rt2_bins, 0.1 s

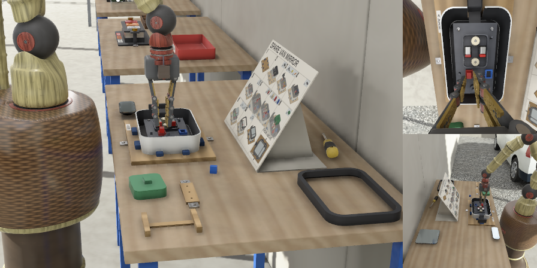R 293 -268 89, 0 0 -100, 93 -36 0, 19. Base. Camera -539 -1807 658, 50 80 -33, 85 -53 1

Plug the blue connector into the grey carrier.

0 129 112 131 128 128 149 198 128 128 128
